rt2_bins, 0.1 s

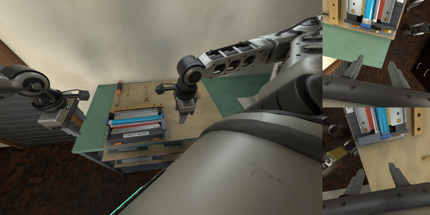R 260 -267 126, 0 0 -100, 86 -50 0, 60. L 453 76 135, 0 0 -100, -86 50 0, 60. Base. Head -38 51. Camera 100 -46 498, 50 -38 -78, -61 -79 0

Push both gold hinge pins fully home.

1 128 128 128 128 128 128 117 128 128 128 128 128 128 116 128 128 128 128 128
